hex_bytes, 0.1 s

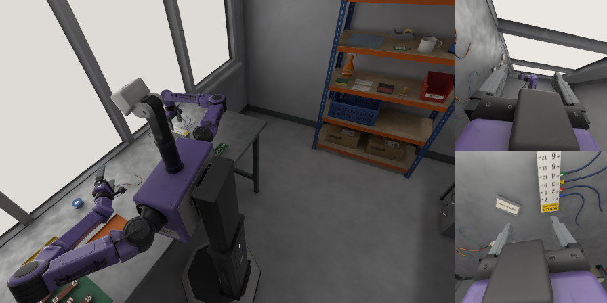R -432 936 1259, 0 100 -1, 47 1 88, 78. L -648 811 736, -25 0 97, 0 -100 0, 94. Base. Camera 1074, -7 69 72, 100 10 0

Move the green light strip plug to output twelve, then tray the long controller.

7E78958BE7FC8098122B9800800800800800800000800800800
